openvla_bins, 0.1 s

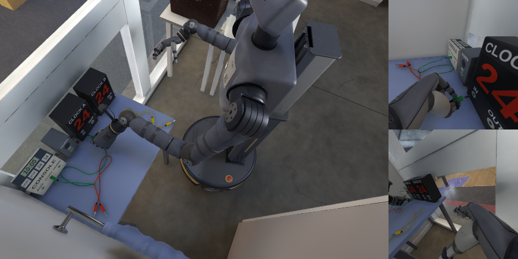R -156 -376 1216, -22 96 18, -97 -22 0, 96, tips 15 -12 123, 21 106 124, 4 106 125, -13 107 122, -28 104 102. L -460 40 1046, -65 5 76, 42 -81 41, 1, tips 17 -35 124, 16 -57 126, 6 -45 63, -11 -43 56, -22 -42 51. Base. Camera 1052, 9 -41 -91

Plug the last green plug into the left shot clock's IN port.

128 128 128 128 128 128 255 128 128 128 128 128 128 128 128 128 128 128 128 128 128 128 124 126 128 128 129 128 0 128 128 128 128 128 128 128 128 128 128 128 128 128 128 128 128 128 128
